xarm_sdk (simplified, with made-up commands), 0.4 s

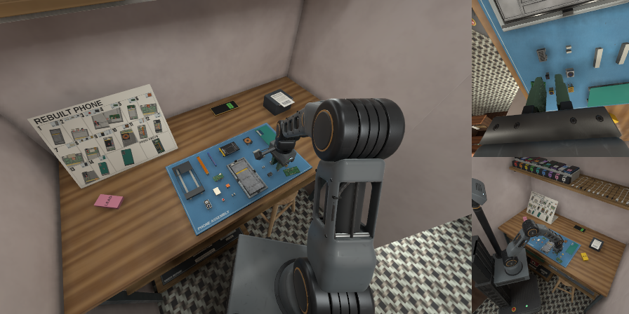R 486 81 62, -1 0 -100, 76 65 -1, 19. Base. Head 10 53. Camera 13 179 696, 60 10 -80, 17 -99 0
arm.set_servo_cartesian([485.7, 80.6, 62.0, -179.6, -0.6, 130.6])
arm.set_gripper_position(172)
base.move(0.0, 0.0, 0.0)
head.move(9.6, 52.7)

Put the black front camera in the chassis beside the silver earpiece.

arm.set_servo_cartesian([488.1, 65.7, 52.3, -179.5, -0.3, 130.6])
